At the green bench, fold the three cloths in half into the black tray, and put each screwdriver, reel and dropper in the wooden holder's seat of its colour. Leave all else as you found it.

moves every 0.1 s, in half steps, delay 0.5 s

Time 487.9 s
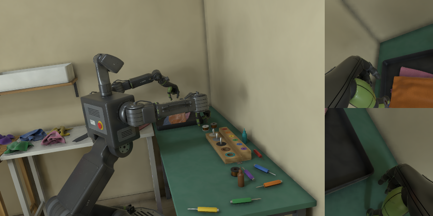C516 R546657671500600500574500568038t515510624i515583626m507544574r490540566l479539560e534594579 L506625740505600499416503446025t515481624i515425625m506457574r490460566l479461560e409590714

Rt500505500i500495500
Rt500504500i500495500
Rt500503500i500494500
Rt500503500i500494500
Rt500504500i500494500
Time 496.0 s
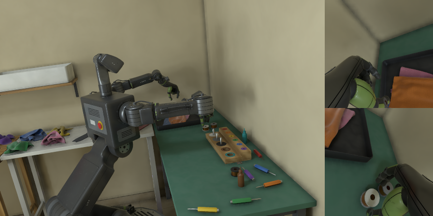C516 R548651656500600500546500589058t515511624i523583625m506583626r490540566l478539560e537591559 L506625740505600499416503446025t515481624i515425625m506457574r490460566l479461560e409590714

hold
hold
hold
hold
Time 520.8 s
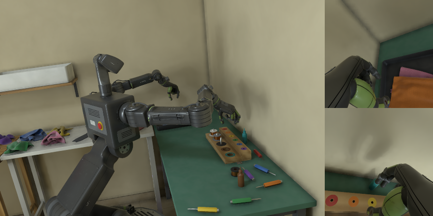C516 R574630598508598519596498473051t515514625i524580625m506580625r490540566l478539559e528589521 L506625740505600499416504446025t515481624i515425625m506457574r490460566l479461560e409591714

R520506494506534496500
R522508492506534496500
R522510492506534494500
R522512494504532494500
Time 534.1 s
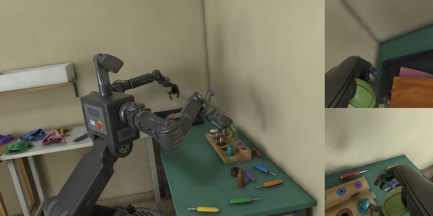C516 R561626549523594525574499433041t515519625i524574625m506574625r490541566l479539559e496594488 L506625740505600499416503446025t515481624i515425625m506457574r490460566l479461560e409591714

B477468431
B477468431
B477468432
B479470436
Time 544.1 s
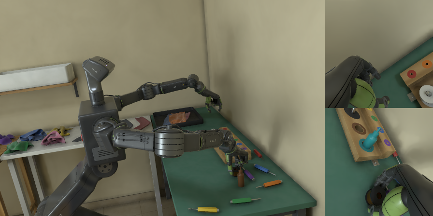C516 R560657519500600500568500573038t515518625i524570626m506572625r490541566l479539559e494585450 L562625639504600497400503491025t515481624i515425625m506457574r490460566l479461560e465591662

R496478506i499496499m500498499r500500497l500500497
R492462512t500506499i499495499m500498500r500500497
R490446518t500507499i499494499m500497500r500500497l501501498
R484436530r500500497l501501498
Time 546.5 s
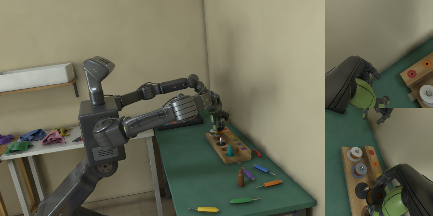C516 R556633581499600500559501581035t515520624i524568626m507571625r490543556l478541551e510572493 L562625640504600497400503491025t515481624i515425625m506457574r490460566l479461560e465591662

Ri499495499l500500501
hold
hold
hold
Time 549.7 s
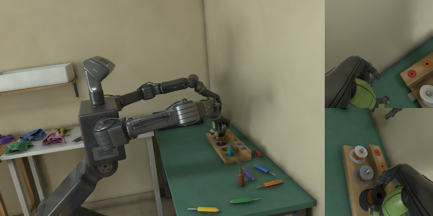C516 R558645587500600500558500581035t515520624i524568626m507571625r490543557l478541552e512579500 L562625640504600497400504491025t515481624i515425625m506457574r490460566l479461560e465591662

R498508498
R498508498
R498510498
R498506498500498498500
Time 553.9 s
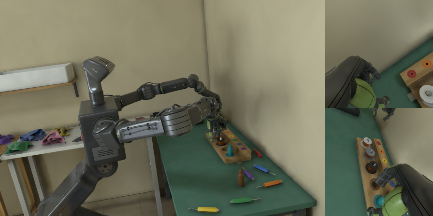C516 R545630552494600504550499587052t515513624i524580626m507581625r490540566l479539560e501575463 L562625640504600497400504491025t515481624i515425625m506457574r490460566l479461560e465591662

R479504408504490506500
R479506406502492506500
R477506406502492506500
R477504410504492506500
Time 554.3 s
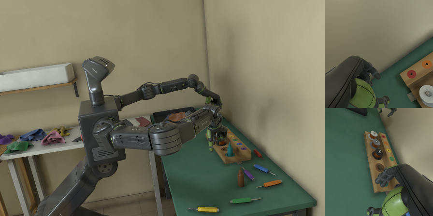C516 R540632531491599506544498590052t515513624i524580626m507581625r490540566l479539560e491581446 L562625639504600497400504491025t515481624i515425625m506457574r490460566l479461560e465591662

R477508410502490506500
R479512412502490506500
R477522414502492506500
R475530414502492506500
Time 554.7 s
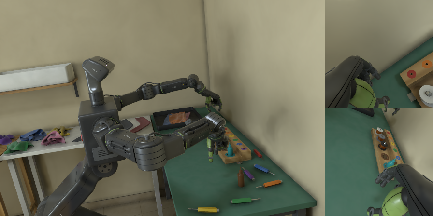C516 R536633510487599508538497593052t515513624i524580626m507581625r490540566l479539560e478586435 L562625639504600497400503491025t515481624i515425625m506457574r490460566l479461560e465591662

R475536418502492506500
R475540422502494504500
R477538430502494504500
R481532440
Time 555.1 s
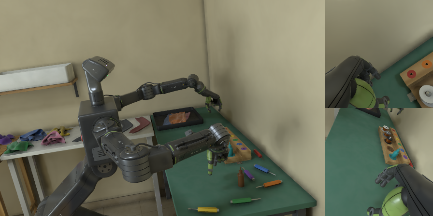C516 R531635490482598510532496595052t515513624i524580626m507581625r490540566l479539560e468590430 L562625639504600497400504491025t515481624i515425625m506457574r490460566l479461560e465591662

R486522458500496502500
R490510476
R494504490
hold
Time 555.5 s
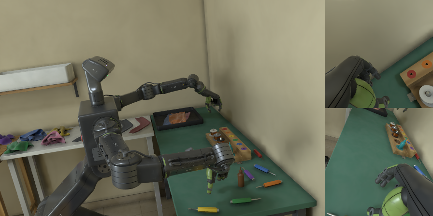C516 R526644471478597511527495596052t515513624i524580626m507581625r490540566l479539560e462592427 L562625639504600497400503491025t515481624i515425625m506457574r490460566l479461560e465591662

hold
hold
hold
hold
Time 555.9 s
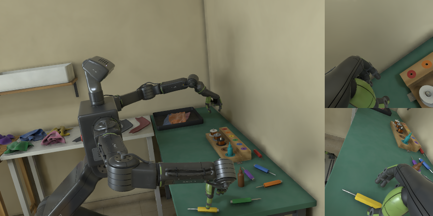C516 R523649461476596512524494597052t515513624i524580626m507581625r490540566l479539560e460593426 L562625639504600497400503491025t515481624i515425625m506457574r490460566l479461560e465591662

R498496504
R498496506
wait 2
R498498500t500504500i500496500m500497500
R498500500t500505500i500495500m500494500
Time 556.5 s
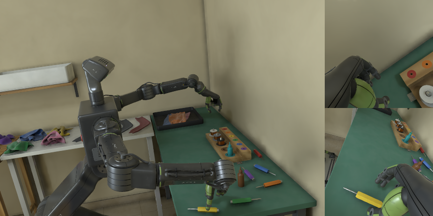C516 R523649461476596511524495597052t515513624i524580626m507581625r490540566l479539560e460593426 L562625639504600497400503491025t515481624i515425625m506457574r490460566l479461560e465591662

Rt501514498i499493499m500493499r500500499l500500499
R498502502t500504500i500495500m500495500r500500501l500500501
R498506500t500503500i500495500m500496500r500500501l500500501
R498508500t500501501i500496501m500496501
R498508500t501513498i499494499m499494499r500500499l500500498
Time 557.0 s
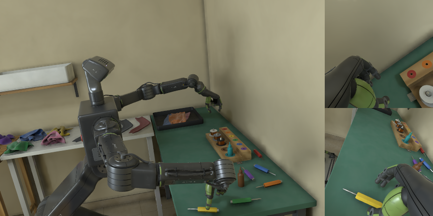C516 R523649461476596511524495597051t515514624i524580626m507580625r490540566l479539560e460593426 L562625639504600497400503491025t515481624i515425625m506457574r490460566l479461560e465591662

R496510502500498500500t500501500i500499500m500498500r500500499l500500499
R496510502t499498500r500501500
R498508500t499495501r500500501
R498508500
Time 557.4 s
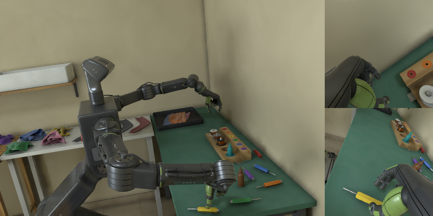C516 R523650461476596511524495597035t515522624i524572625m507572625r490540566l479539560e460593426 L562625639504600497400503491025t515481624i515425625m506457574r490460566l479461560e465591662

R498508502
R498508502
R498508500
R498508500
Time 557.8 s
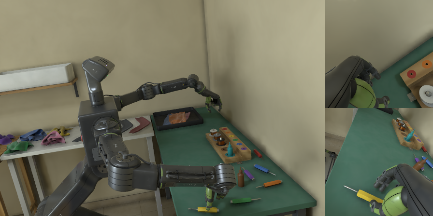C516 R523653461476596511523495597028t515526624i523569625m506569625r490540565l478539559e461593426 L562625639504600497400503491025t515481624i515425625m506457574r490460566l479461560e465591662

R498508500
R498508502
R498508502
R498498502
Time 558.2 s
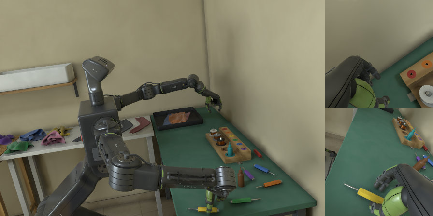C516 R523656461476596511523494597030t515524624i523569626m507569625r490540566l478539559e461594426 L562625639504600497400503491025t515481624i515425625m506457574r490460566l479461560e465591662

hold
hold
hold
hold
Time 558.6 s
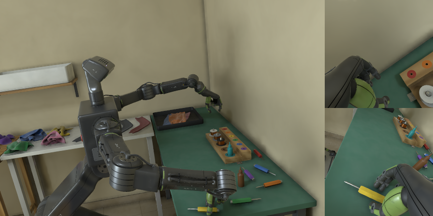C516 R523658461476596511523494597030t515524624i523569626m507569625r490540566l478539559e462594427 L562625639504600497400504491025t515481624i515425625m506457574r490460566l479461560e465591662

hold
Rt500503500i500497500m499499501
Rt500506500i500494500m500496500
Rm500495500
R498498500t500505500i500494500m500494500
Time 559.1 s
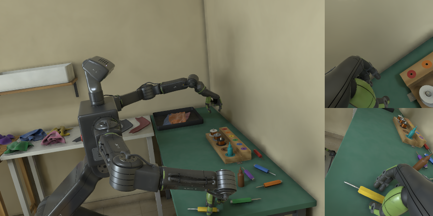C516 R523658461476596511523494597030t515524624i523569626m507569625r490540566l478539559e462594427 L562625639504600497400503491025t515481624i515425625m506457574r490460566l479461560e465591662

Rt500504500i500494500m500495500
Rt500504500i500494500m500494500
Rt500499500i500499500m500494500
Rm500494499
Rt500506499i500495499m499498499r500500499
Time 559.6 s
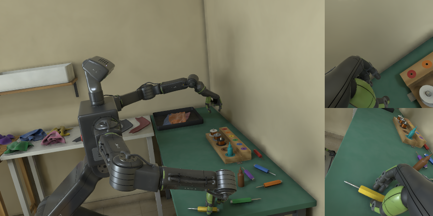C516 R523658461476596511523494597021t515529624i523564626m507566625r490540566l478539559e462594427 L562625639504600497400503491025t515481624i515425625m506457574r490460566l479461560e465591662

Rt501513497i499493498m499497498r500500497l501500498
Rt501518495i499491497m499495497
Rm500494497r500500497l501501497
Ri498491497r500500497
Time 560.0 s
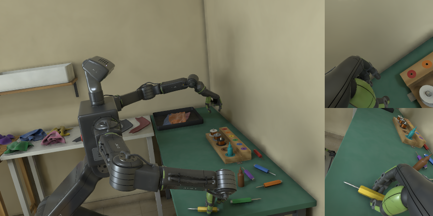C516 R523657462476596512523494597016t515530625i524560626m507561626r490540566l478539559e462594427 L562625639504600497400503491025t515481624i515425625m506457574r490460566l479461560e465591662

Rr500500497l501501498
Rt501515495r500500497l500500498
hold
R498496502r500501497l500500498
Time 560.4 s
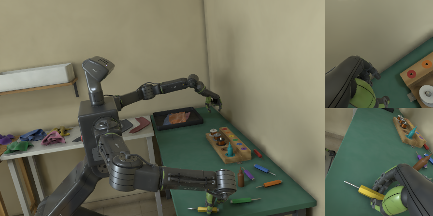C516 R523658461476596511523494597013t515532625i524559626m506560625r490540564l479539557e462594427 L562625639504600497400504491025t515481624i515425625m506457574r490460566l479461560e465591662

R498494502
R498488504t502515495r500501498l500501498
R498482506
R498478508r500501499
R500474512
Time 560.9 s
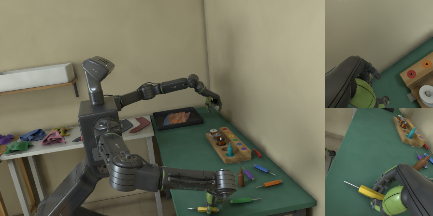C516 R523658461476596511523494597013t515532624i524559626m507560625r490540560l479540554e462594427 L562625639504600497400503491025t515481624i515425625m506457574r490460566l479461560e465591662

R500476512r499501499l500501499
R498480512
R498484510
R500488508
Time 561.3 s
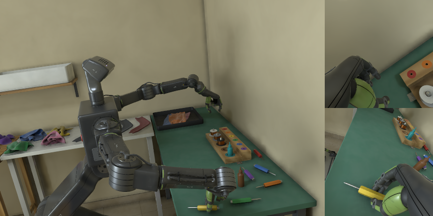C516 R523655462476596511523495597013t515532624i524559626m507560625r490541557l478541552e461594426 L562625639504600497400503491025t515481624i515425625m506457574r490460566l479461560e465591662

hold
hold
hold
hold
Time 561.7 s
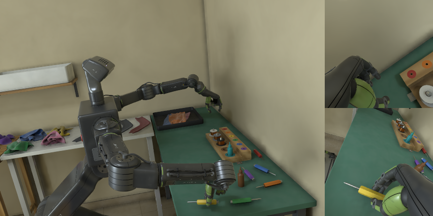C516 R523651464476596511523495597013t515532624i524559626m507560625r490542556l478542551e461593426 L562625639504600497400503491025t515481624i515425625m506457574r490460566l479461560e465591662

hold
hold
R496498500
hold
R498496500
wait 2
R500492508
R502486514500500498500
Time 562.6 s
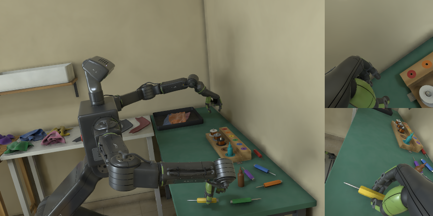C516 R523650465476596511523495597013t515532624i524559626m507560625r490542556l478542551e461593426 L562625639504600497400503491025t515481624i515425625m506457574r490460566l479461560e465591662

R506474528500500494500 L496500500
R510460544498500490500 L496500500498500498500
R513450560498500488500 L496502502496500498500
R517444570498500484500 L496502502496502498500
R519444574498498480500 L496502500496502498500
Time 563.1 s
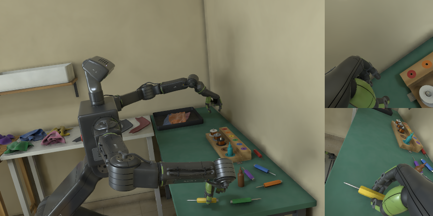C516 R523650465476596511523495597013t515532624i524559626m507560625r490542556l478542551e461593426 L562625639504600497400503491025t515481624i515425625m506457574r490460566l479461560e465591662

R519446576498498478500 L496502498496500498500
R521448578496498474500 L496504498494500496500
R521452580496500470500 L496504498494502496500
R521454582496498468500 L494504500494502498500
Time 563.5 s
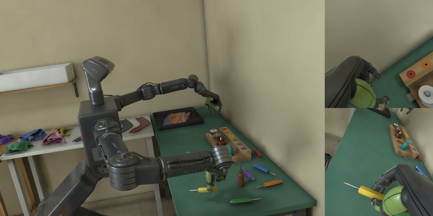C516 R526642474482598510523494597013t515532624i524559626m507560625r490542556l478542551e461592426 L562626639504600496400504491025t515481624i515425625m506457574r490460566l479461560e464591663

R521456580496498468500 L494506500494502498500
R521456580496498468500e532482518 L494506498494502496500
R521456582496498468500e538480522 L494506498494502496500
R521460582496498468500e542478528 L494506498492500496500
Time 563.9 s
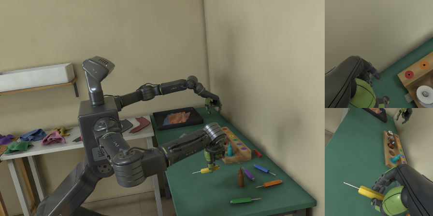C516 R531631490499600507520493598013t515532624i524559626m507560625r490542556l478542551e465591428 L562627638506600492400506492025t515481624i515425625m506457574r490460566l479461560e463593664

R523468582496498466500 L494506498492500496500
R523476582496498466500 L494506498494502496500
R523484584496498466500 L494506498494502496500
R525492584496498466500 L494508498492502496500
